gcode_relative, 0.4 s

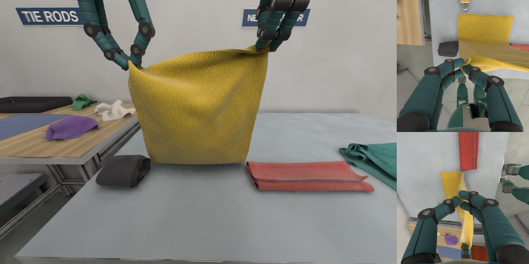R 459 -114 467, 15 0 -99, -99 -1 -15, 0, tips 0 -12 144, 12 0 146, -12 1 145. L 461 119 441, 15 -1 -99, 1 -100 1, 0, tips 0 8 145, 12 -6 147, -12 -4 147. Base. Head 0 26. Camera 200 0 426, 90 0 -44, 0 -100 0

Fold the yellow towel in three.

T1 G91 G1 X-29.0 Y0.2 Z-26.1 A-0.1 B2.0 C0.0 S0.0
T2 G91 G1 X-29.8 Y0.1 Z-25.4 A0.1 B1.8 C0.0 S0.0
